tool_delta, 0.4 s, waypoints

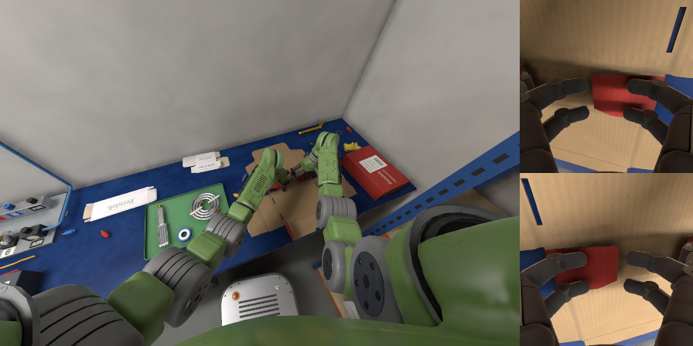R 206 734 511, -27 96 1, -89 -24 -38, 40, tips 18 -28 130, 18 28 131, -18 28 131, -18 -28 131. L 91 734 463, 18 97 18, -91 24 -35, 40, tips 18 29 131, 18 -28 131, -18 -28 131, -18 28 131. Base. Head -10 54. Camera 748, 0 81 59, 100 0 0

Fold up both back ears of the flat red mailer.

R498504485502503501501t500499501i500500500m500500500r500499500 L499495485498502500501t500499500i500500500m500500500r500500500 B500500500
